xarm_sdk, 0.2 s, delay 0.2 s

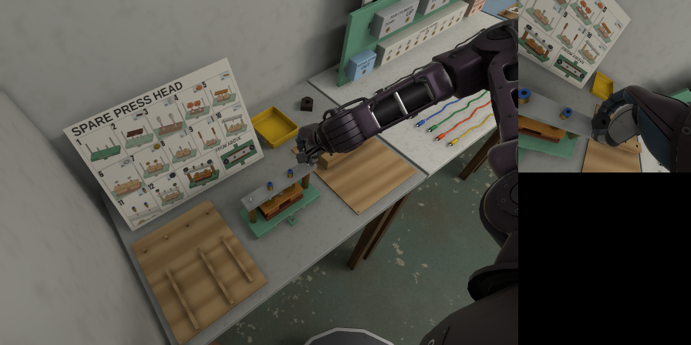R 375 -391 149, -1 0 -100, 72 -69 0, 27, tips 12 20 104, 20 58 105, 5 60 105, -8 35 47, -18 35 42. Base. Camera 245 63 741, 30 -50 -81, -90 -44 -6
arm.set_servo_cartesian([375.5, -391.4, 148.5, -179.8, 0.4, 46.1])
arm.set_gripper_position(282)
arm.move_thumb(12.3, 19.7, 104.4)
arm.move_index(20.3, 58.0, 105.0)
arm.move_middle(5.0, 60.1, 105.3)
arm.move_ring(-8.2, 35.4, 46.6)
arm.move_little(-18.4, 35.1, 42.3)
base.move(0.0, 0.0, 0.0)

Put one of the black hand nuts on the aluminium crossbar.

arm.set_servo_cartesian([375.4, -390.9, 138.0, -179.9, 0.4, 46.1])
arm.set_gripper_position(125)
arm.move_thumb(13.8, 37.2, 99.8)
arm.move_index(19.2, 50.2, 103.1)
arm.move_middle(4.9, 50.7, 102.3)
arm.move_ring(-8.2, 35.6, 46.5)
arm.move_little(-18.1, 35.1, 42.2)
base.move(-0.1, 0.1, 0.0)
